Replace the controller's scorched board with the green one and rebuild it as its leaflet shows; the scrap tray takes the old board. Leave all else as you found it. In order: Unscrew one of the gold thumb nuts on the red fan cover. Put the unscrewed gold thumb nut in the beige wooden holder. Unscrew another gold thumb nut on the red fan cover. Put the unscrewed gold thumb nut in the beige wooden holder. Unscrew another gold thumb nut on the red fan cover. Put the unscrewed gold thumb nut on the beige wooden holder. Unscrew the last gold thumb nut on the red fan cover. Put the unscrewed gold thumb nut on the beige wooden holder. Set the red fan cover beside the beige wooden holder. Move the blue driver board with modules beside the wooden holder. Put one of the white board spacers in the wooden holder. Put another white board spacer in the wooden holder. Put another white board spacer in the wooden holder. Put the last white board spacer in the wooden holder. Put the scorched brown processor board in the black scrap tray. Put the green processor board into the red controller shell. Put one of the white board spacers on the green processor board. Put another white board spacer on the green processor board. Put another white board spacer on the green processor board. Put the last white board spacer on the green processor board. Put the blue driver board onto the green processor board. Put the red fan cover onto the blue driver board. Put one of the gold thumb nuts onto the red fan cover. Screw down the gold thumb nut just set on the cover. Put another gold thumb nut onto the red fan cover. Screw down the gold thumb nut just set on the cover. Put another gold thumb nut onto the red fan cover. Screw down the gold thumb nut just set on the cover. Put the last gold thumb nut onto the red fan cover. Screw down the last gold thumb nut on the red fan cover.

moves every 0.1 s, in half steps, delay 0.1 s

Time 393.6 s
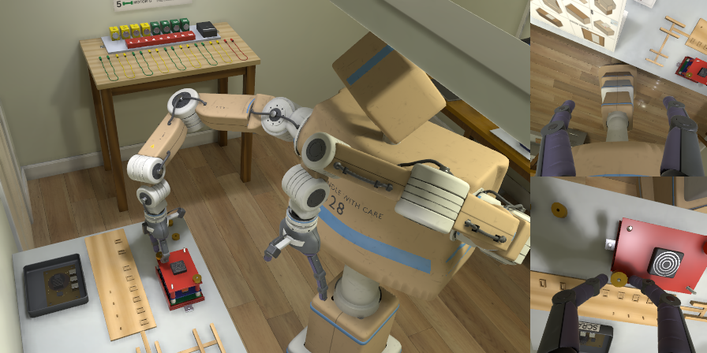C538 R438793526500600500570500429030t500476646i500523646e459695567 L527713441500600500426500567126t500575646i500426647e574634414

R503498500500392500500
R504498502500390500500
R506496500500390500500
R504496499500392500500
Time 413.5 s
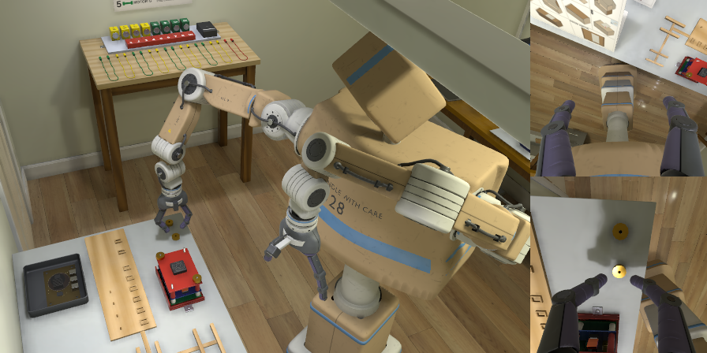C538 R443803565500600500591500541033t500475646i500525647e466683580 L527713441500600500426500567126t500575646i500426647e574634414

R503508500
R504524499
R506528498
R504524499498500501500
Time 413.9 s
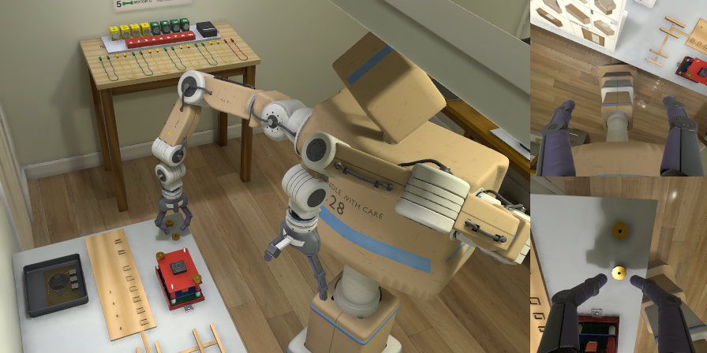C538 R444807565500600500591500541033t500475646i500525647e466688579 L527713441500600500426500567126t500575646i500426647e574634414

R503518500
R504516499500500500500
R503510500
hold
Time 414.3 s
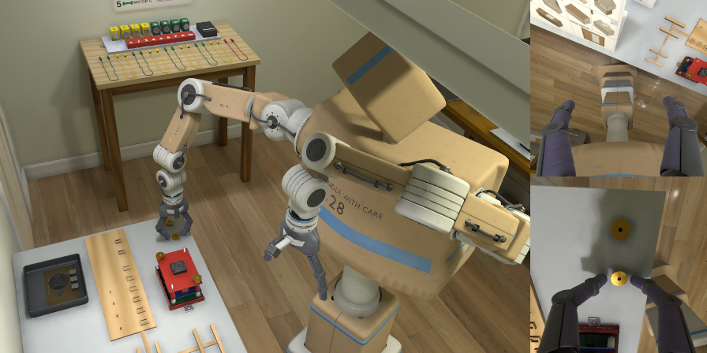C538 R444812565500600499591500541033t500475646i500525647e466691577 L527713441500600500426500567126t500575646i500426647e574634414

hold
Rt500503500i500497500
Rt500505500i500495500
Rt500505500i500495500
Rt500505500i500495500
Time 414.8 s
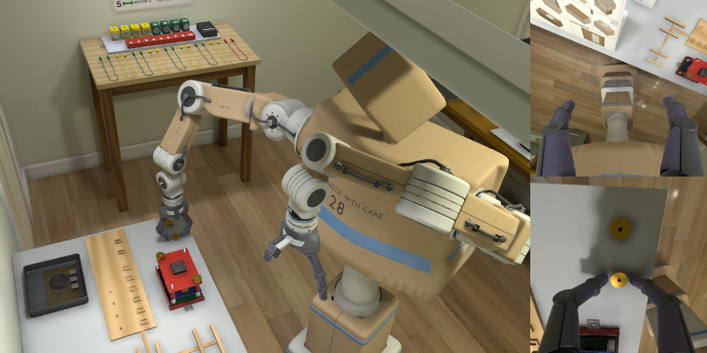C538 R444812565500600500591500541027t500478646i500522647e465691577 L527713441500600500426500567126t500575646i500426647e574634414

Rt500505500i500495500
Rt500503500i500499500
Rt500504498i500494498
Rt500508496i500488495
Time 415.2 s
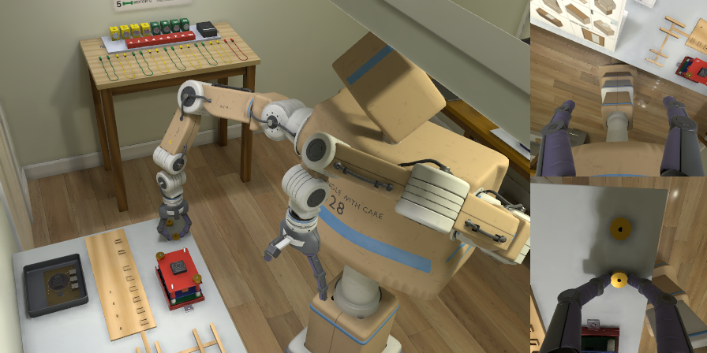C538 R444812565500600500591500541022t500481647i500520647e466691577 L527713441500600500426500567126t500575646i500426647e574634414

Rt500511495i500482493
R504486499t500510496
R503470497
R504460486500486500500
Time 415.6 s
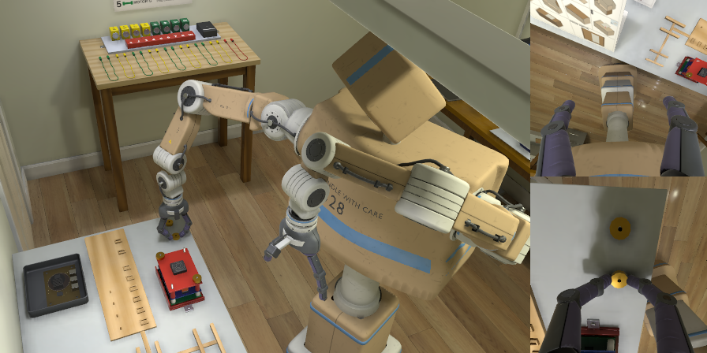C538 R444811565500600500591500541019t500483645i500518646e466689578 L527713441500600500426500567126t500575646i500426647e574634414

R506454471500466500500i500484494
R507446454500446500500
R509436441500432500500
R510430435500426500500
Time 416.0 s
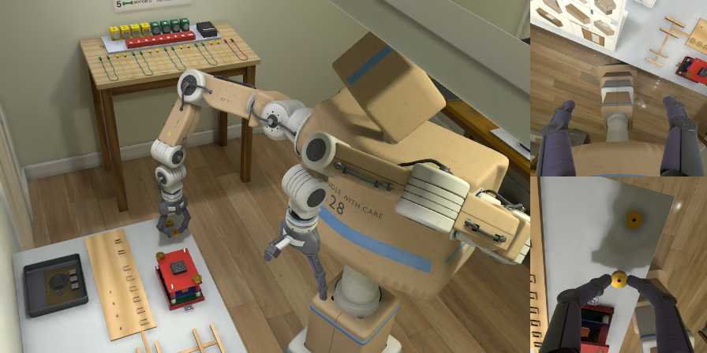C538 R444800557500600500575500566019t500483645i500518646e466682579 L527713441500600500426500567126t500575646i500426647e574634414

R510428433500424500500
R512442426499422498500
R512460417500422497500
R513480412502426499500
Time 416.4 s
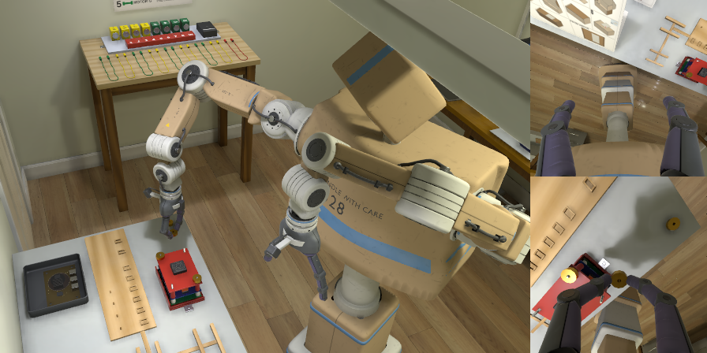C538 R446787542500600499526501597019t500483645i500518646e464682578 L527713441500600500426500567126t500575646i500426647e574634414

R512490404500424500500
R513496403500424500500e473558439
R513498403500424500500e472552429
R513496403500426500500e473540420
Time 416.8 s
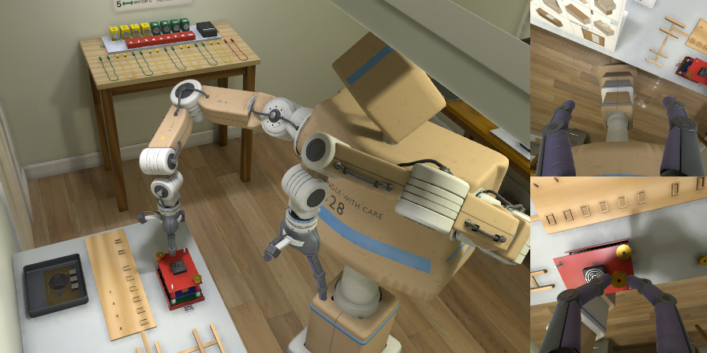C538 R448786520500600499468501595019t500483645i500518646e459694565 L527713441500600500426500567126t500575646i500426647e574634414

R516498409500428500500e473520415
R514498419500436500500e474502419
R510498438500452500500e481496436
R506498465500472500500e491498463
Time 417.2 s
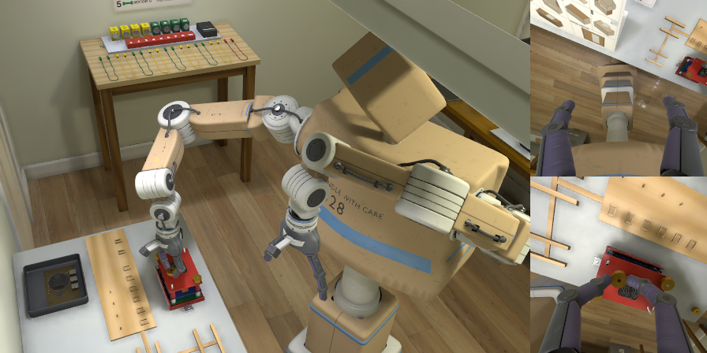C538 R451786502501600500426501567019t500483645i500518646e453696549 L527713441500600500426500567126t500575646i500426647e574634414

R505498488e497498484
R504498499498498501500
hold
hold
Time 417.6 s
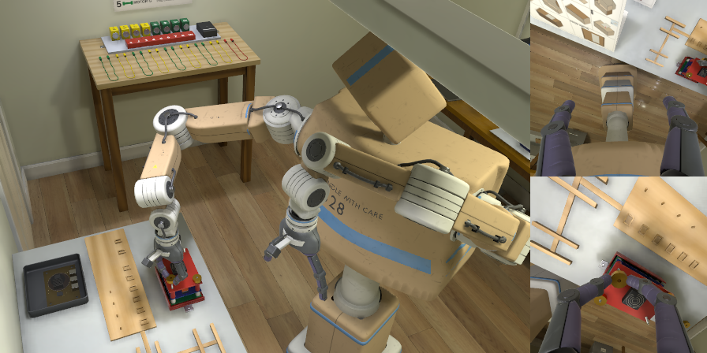C538 R451786499500600500420501560019t500483645i500518646e453696547 L527713441500600500426500567126t500575646i500426647e574634414

R503500500
R504504502
R506506500e498498494
R506508500e498498491
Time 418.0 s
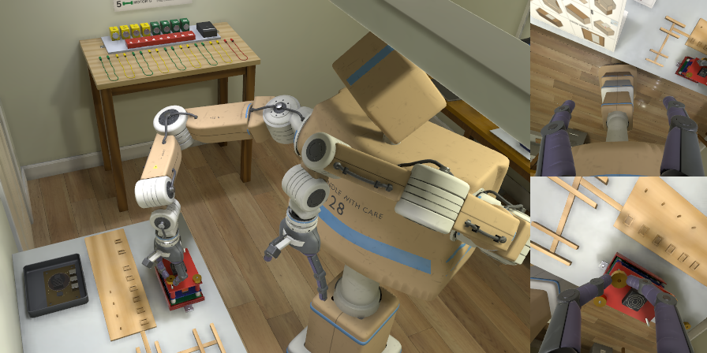C538 R451787499500600500420501560019t500483645i500518646e453696547 L527713441500600500426500567126t500575646i500426647e574634414

R503506500e499500493
R504506502
R504508502
R503508500
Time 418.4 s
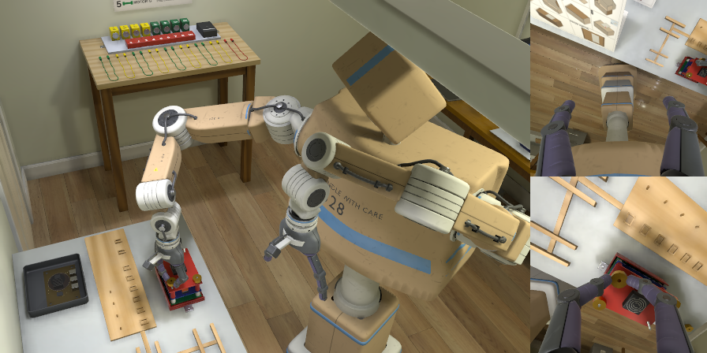C538 R451790499500600500420501560019t500483645i500518646e453696546 L527713441500600500426500567126t500575646i500426647e574634414

R503508500
R503508500
R503506500
R503506500
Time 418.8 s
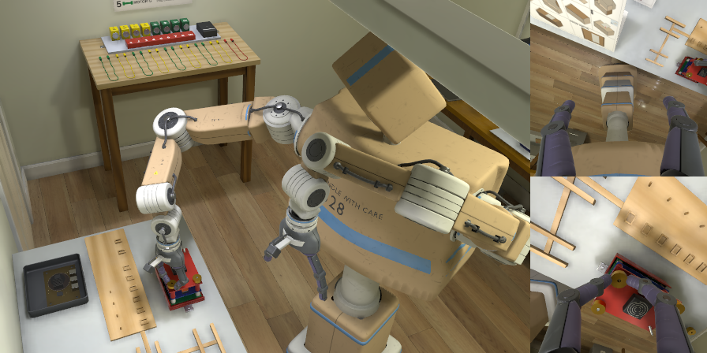C538 R451792499501600500420501560019t500483645i500518646e453698546 L527713441500600500426500567126t500575646i500426647e574634414

R503504500
R503496500
hold
hold
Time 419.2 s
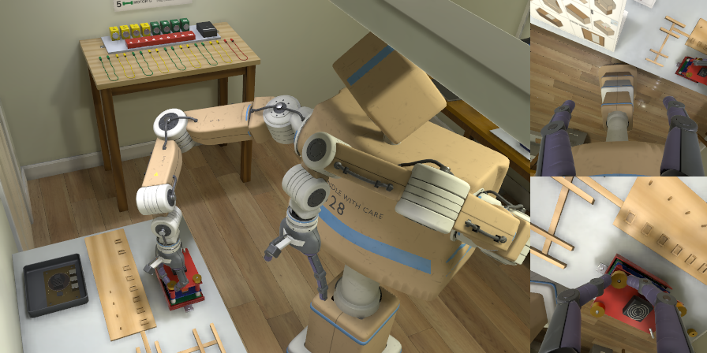C538 R451793499500600500420501560019t500482645i500518646e453698546 L527713441500600500426500567126t500575646i500426647e574634414

hold
hold
hold
R503496500501544502500
R503496500501586502500
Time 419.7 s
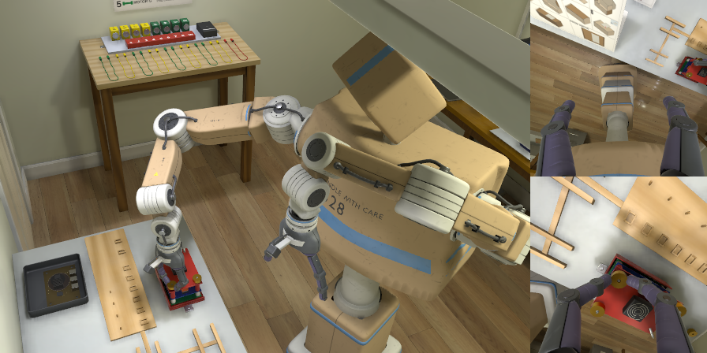C538 R451793499500600500429500570019t500482645i500518646e453698546 L527713441500600500426500567126t500575646i500426647e574634414

R503498500500600500500
R503496500500602500500
R503496500500602500500
R503498500500604500500
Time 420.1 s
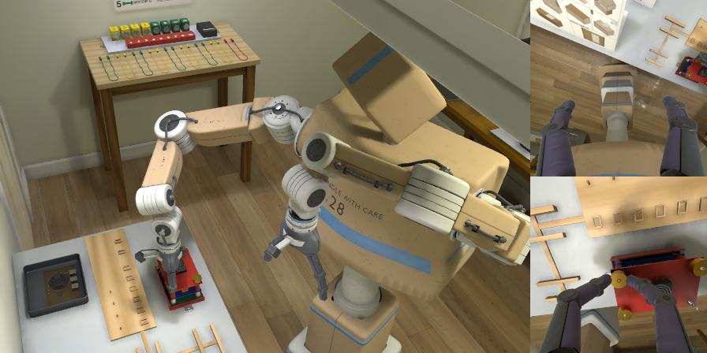C538 R451793499500600500498500600019t500482645i500518646e454700546 L527713441500600500426500567126t500575646i500426647e574634414

R503496500500602500500
R504496502501602502500
R504498502501602502500
R504498499500600500500
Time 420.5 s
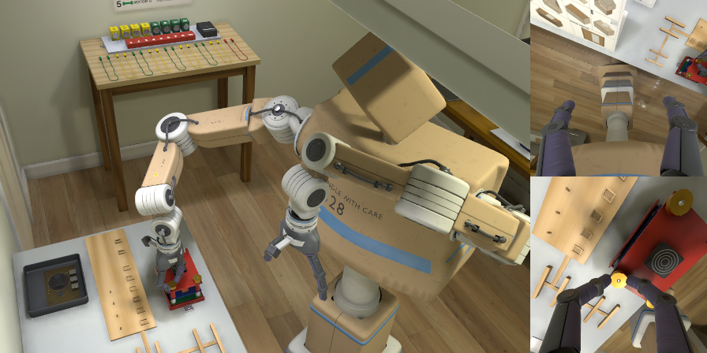C538 R451793499500600500569500573019t500482646i500518646e455702547 L527713441500600500426500567126t500575646i500426647e574634414

R503496500500602500500
R504496502500604500500e497494497
R506496500500604500500
R504496499500604500500
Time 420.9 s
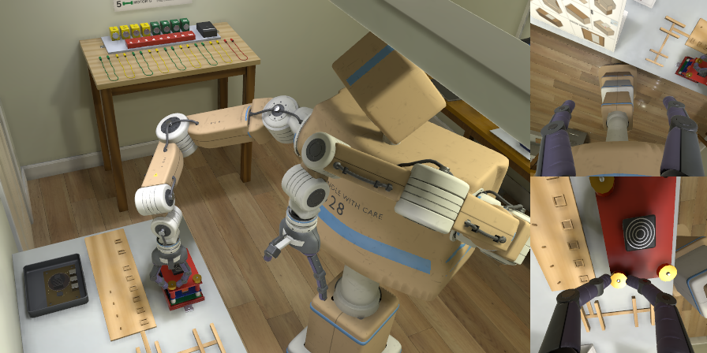C538 R451793499500600500600500503019t500482646i500517646e455702547 L527713441500600500426500567126t500575646i500426647e574634414

R503496500500600500500
R504496502500602500500e498496494
R506496500500602500500
R504496499500602500500
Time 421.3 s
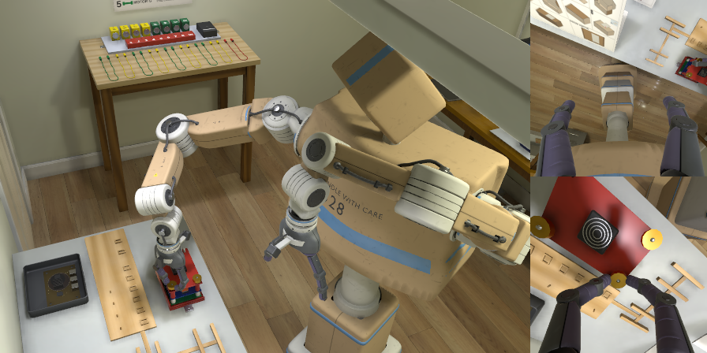C538 R451793499500600500574500433019t500482646i500517646e455702547 L527713441500600500426500567126t500575646i500426647e574634414

R504496502500602500500e500500497
R504496502500602500500e496492495
R504496499500604500500
R506496500500604500500
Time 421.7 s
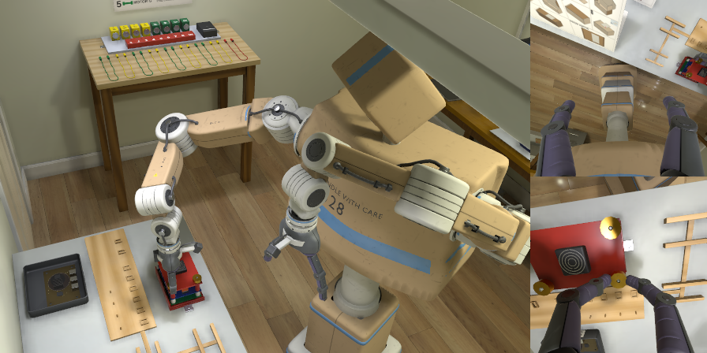C538 R451793499500600500506500400019t500482646i500517646e455702547 L527713441500600500426500567126t500575646i500426647e574634414

R506496500500604500500
R504496499500600500500e497494497
R504496499500600500500
R504496499500602500500
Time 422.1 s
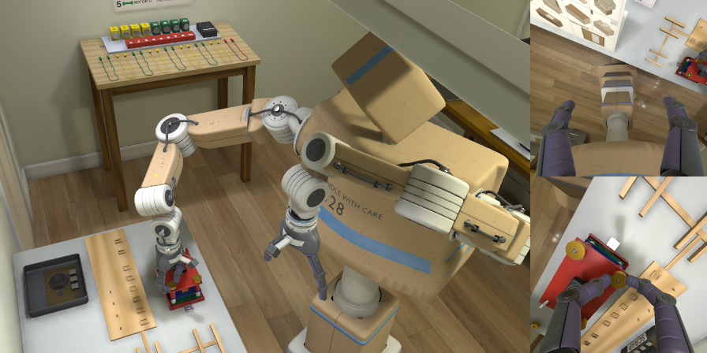C538 R451793499500600500433500426019t500482646i500517646e455702546 L527713441500600500426500567126t500575646i500426647e574634414

R506496500500600500500
R506496500498596501500
R504496499498562501500
hold
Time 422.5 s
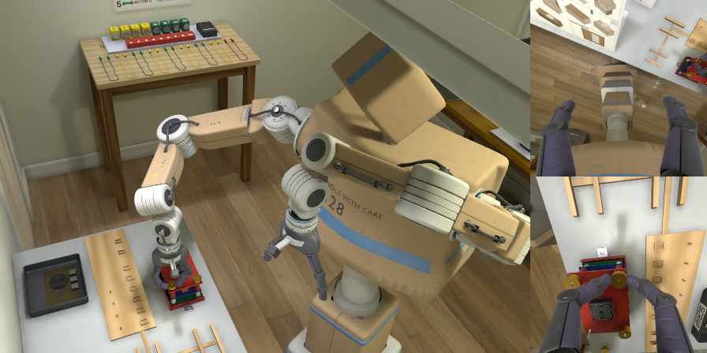C538 R451793499500600500402500480019t500482645i500518646e455703547 L527713441500600500426500567126t500575646i500426647e574634414

hold
hold
R504496499500496500500t500505498i500492497
R503496500500486500500t500501500i500499500
R503496500500450500500t500498500i500502500
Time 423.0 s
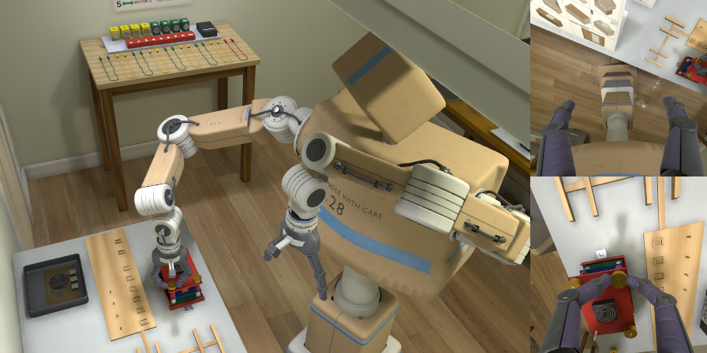C538 R451793499500600500402500479020t500482645i500519646e455703547 L527713441500600500426500567126t500575646i500426647e574634414

R503496500500414500500t500496500i500504500e495488494
R503496500500400500500
R503496500500398500500
R503496500500398500500t500498500
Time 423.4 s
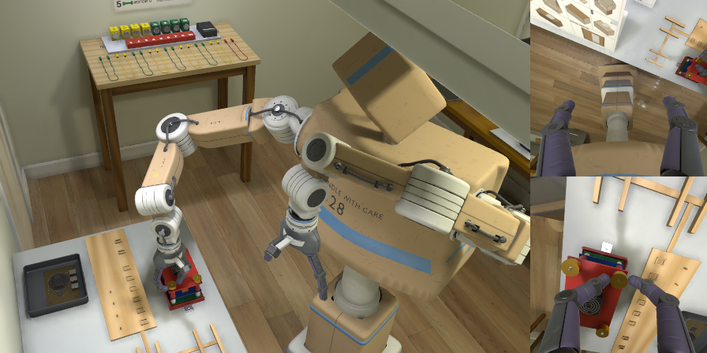C538 R451793499500600500433500426027t500478646i500522646e455701547 L527713441500600500426500567126t500575646i500426647e574634414

R503496500500396500500
R503496500500398500500
R503496500500398500500t500499500
R503496500500398500500
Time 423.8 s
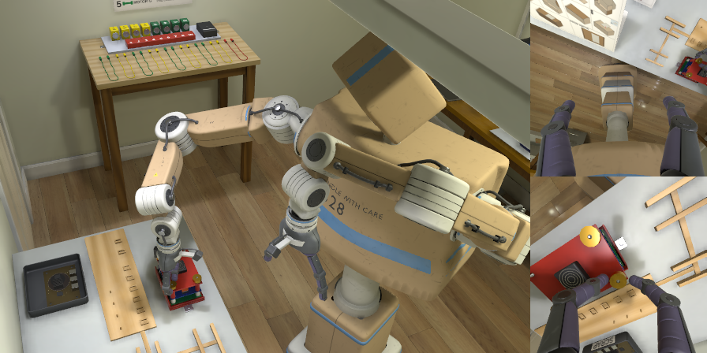C538 R451793499500600500505500400029t500477646i500523646e454700546 L527713441500600500426500567126t500575646i500426647e574634414

R503496500500396500500
R503496500500398500500e495488494
R503496500500398500500
R501496502500398500500
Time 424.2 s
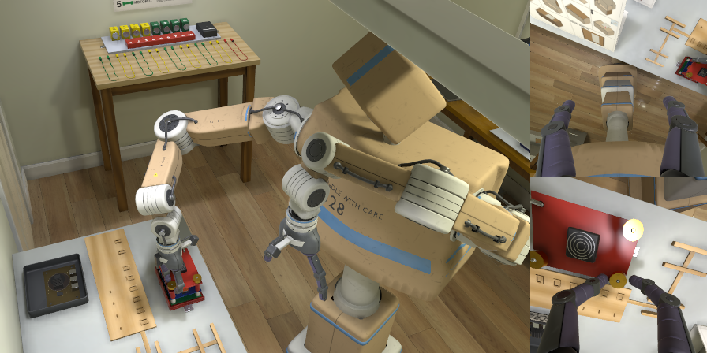C538 R451793499500600500574500433030t500476646i500523646e453698545 L527713441500600500426500567126t500575646i500426647e574634414

R504496502500398500500
R503496500498396501500
R503496500498398501500
R503496500500396500500
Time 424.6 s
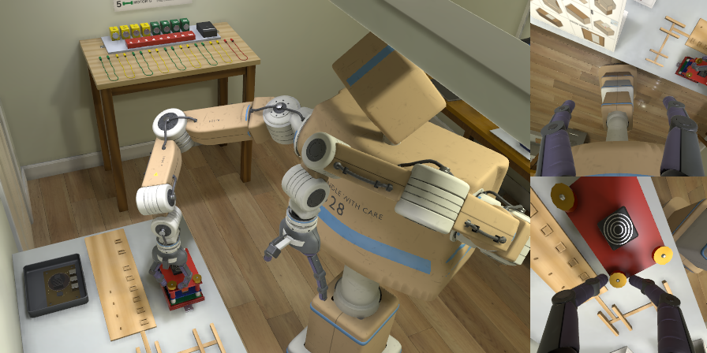C538 R451793499500600500600500505030t500476646i500523646e453697545 L527713441500600500426500567126t500575646i500426647e574634414

R503496500500398500500
R503496500500396500500e496488493
R504496502500398500500
R503496500498398501500
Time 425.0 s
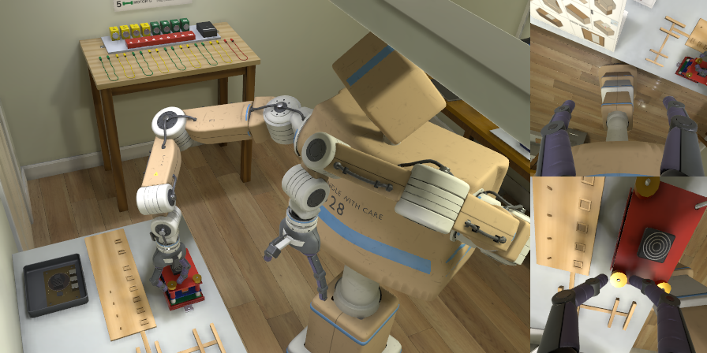C538 R451792499501600500567500574030t500476646i500523646e452695544 L527713441500600500426500567126t500575646i500426647e574634414

R501498502498396501500i500501500
R501496502501396502500
R503496500500398500500
R503496500500398500500
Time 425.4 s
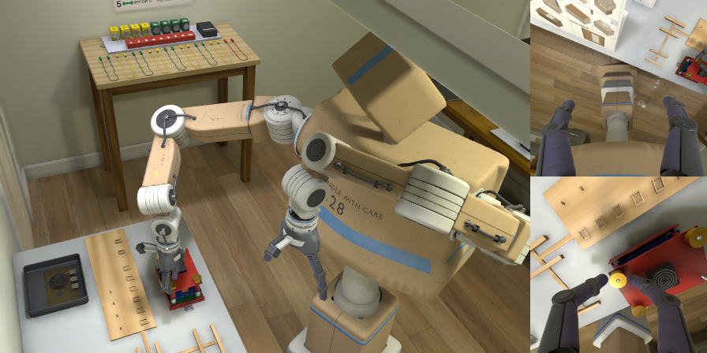C538 R451792499500600500496500600031t500476646i500524646e452694544 L527713441500600500426500567126t500575646i500426647e574634414

R503496500500396500500
R503496500500398500500e496488493
R504496502500406500500
R503496500500442500500
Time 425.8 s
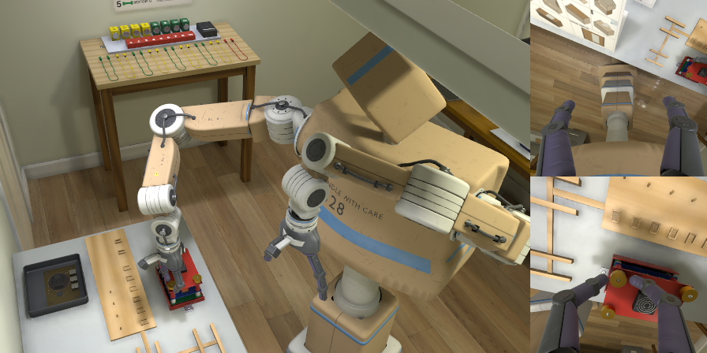C538 R451792499500600500427500568031t500476646i500524646e451692543 L527713441500600500426500567126t500575646i500426647e574634414

R503496500500478500500
hold
hold
Rt500504500i500495500
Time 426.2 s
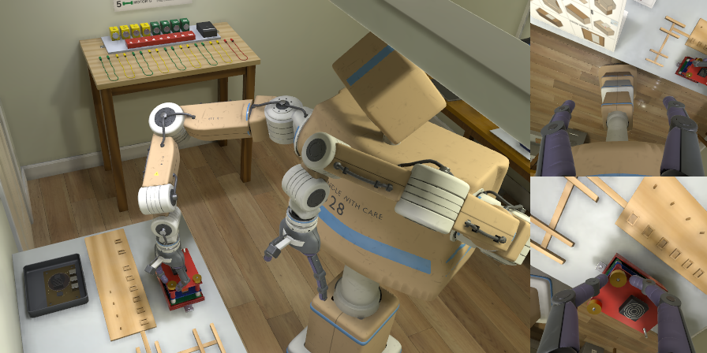C538 R451792499500600500416500554031t500476646i500524646e451691543 L527713441500600500426500567126t500575646i500426647e574634414

hold
Rt500504500
Rt500504500i500495500
Rt500499500i500495500
Ri500499500
R503498500t500504499i500495498
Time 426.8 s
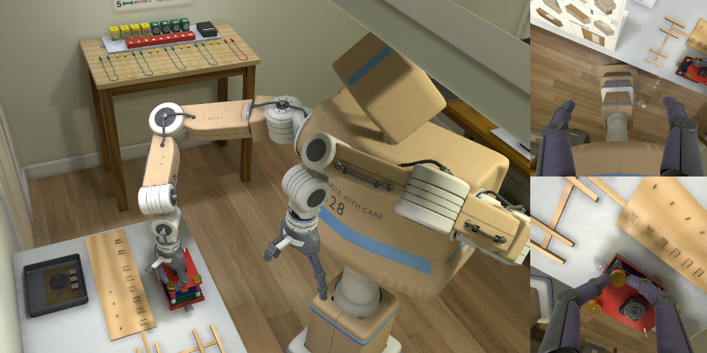C538 R451792499500600500416500554022t500479646i500518647e451691543 L527713441500600500426500567126t500575646i500426647e574634414

Rt500509497i500489495
R504498499500508500500t500512496i500484494
R503496500500546500500
R503496500498586501500
R503496500498604501500
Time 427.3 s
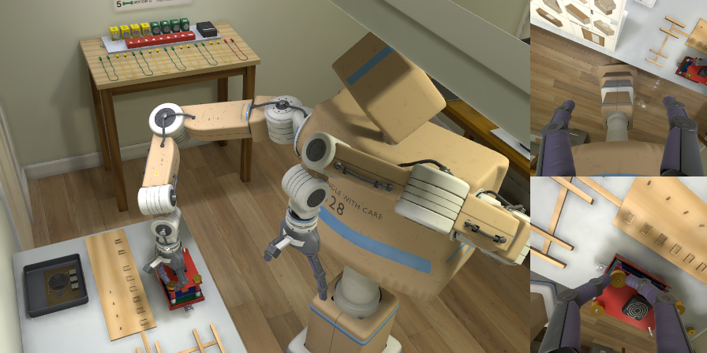C538 R451792499500600500432500573019t500481645i500517646e452692544 L527713441500600500426500567126t500575646i500426647e574634414

R503496500500608500500
R503498500500610500500
R503498500500610500500e500502497
R503496500500612500500
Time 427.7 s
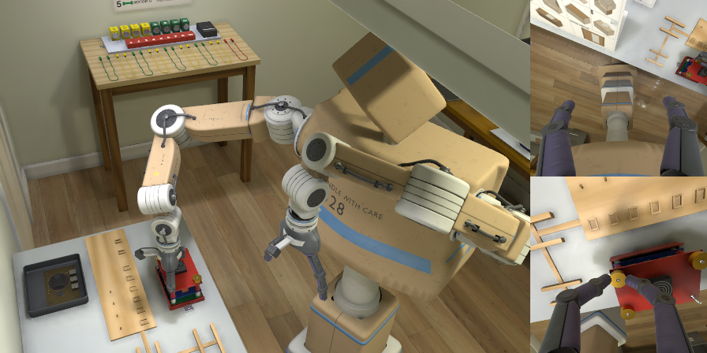C538 R451793499500600500508500600019t500481645i500517646e452694544 L527713441500600500426500567126t500575646i500426647e574634414

R503496500501608502500
R503498500501610502500
R501498502500610500500
R501498502500610500500
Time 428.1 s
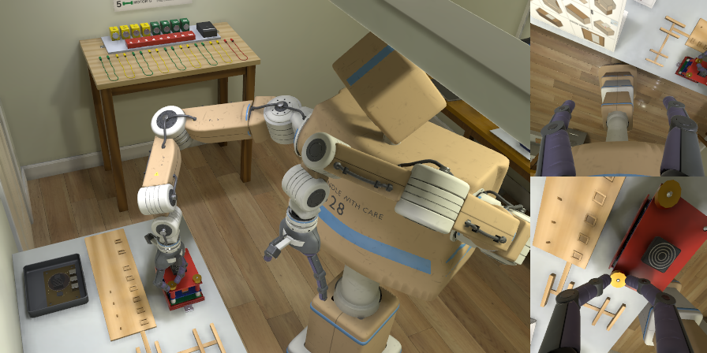C538 R451793499500600500579500561019t500481645i500517646e453696545 L527713441500600500426500567126t500575646i500426647e574634414

R501498502500610500500
R501498502500610500500
R501498502500610500500
R503498503501608502500
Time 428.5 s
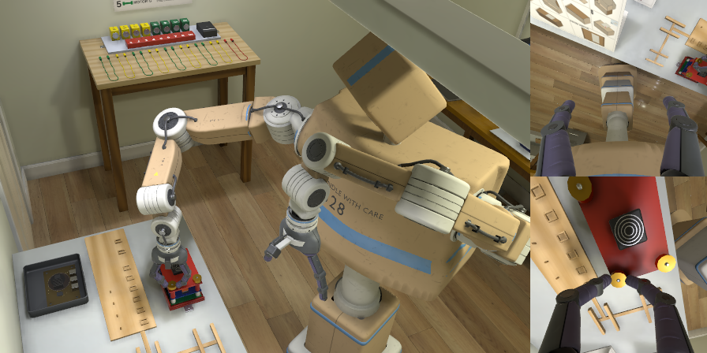C538 R451793499500600500599500483019t500482645i500517646e453698546 L527713441500600500426500567126t500575646i500426647e574634414

R503498503501612502500e500504497
R504498502500610500500
R504498502500610500500
R503498503500608500500
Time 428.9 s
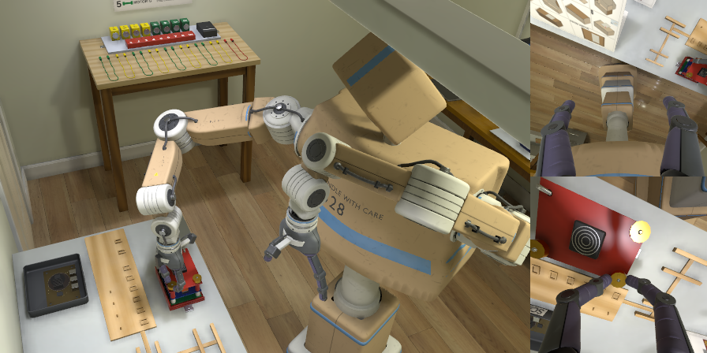C538 R451793499500600500553500415019t500482645i500517646e454699546 L527713441500600500426500567126t500575646i500426647e574634414

R503498503500610500500
R504498502500610500500
R504498502500610500500
R504500502500610500500
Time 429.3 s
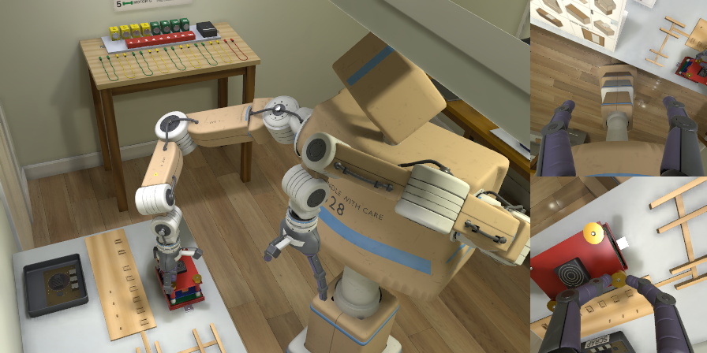C538 R451793499500600500473500404019t500482645i500517646e454701547 L527713441500600500426500567126t500575646i500426647e574634414

R504500502500608500500e502504496
R504498502500608500500
R504498502500604500500
R504500502500564500500
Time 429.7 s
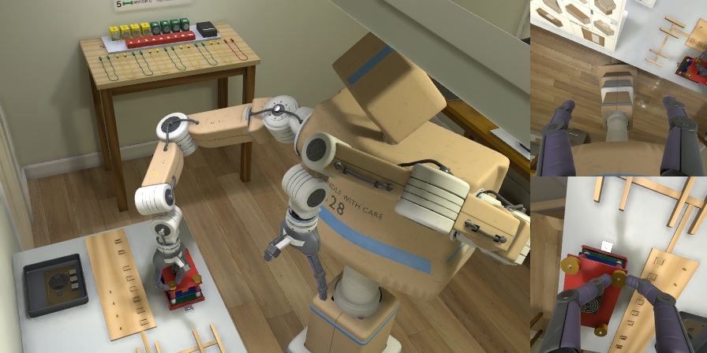C538 R451793499500600500411500455019t500482645i500517646e455702547 L527713441500600500426500567126t500575646i500426647e574634414

R504500502500522500500
hold
hold
R503496500500500500500
